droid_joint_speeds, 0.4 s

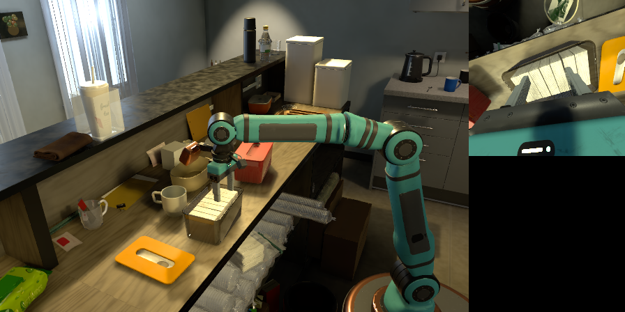R joints -25 11 77 0 92 33, 706 297 147, 0 0 -100, 14 99 0, 70. Base. Camera 251 1240 774, 36 -83 -43, -92 -40 -2

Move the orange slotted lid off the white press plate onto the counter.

[0.01, -0.01, 0.01, 0.01, -0.01, -0.01, 0.36, 0.034, 0.173, 0.032]
